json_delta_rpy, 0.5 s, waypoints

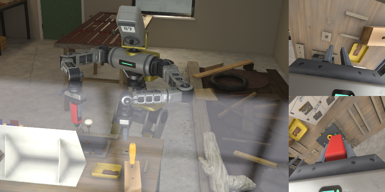R 529 -16 217, 0 0 -100, -5 -100 0, 42. L 450 240 131, 0 0 -100, 90 43 0, 24. Base. Camera 1733 1149 1027, -78 -49 -39, -55 84 3

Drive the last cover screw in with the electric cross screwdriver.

{"right": {"position": {"x": 0.5, "y": -0.1, "z": -15.1}, "grip": 0.29}, "left": {"position": {"x": 1.2, "y": 0.1, "z": -1.2}, "rotation": {"roll": 0.0, "pitch": 0.1, "yaw": 0.0}}}
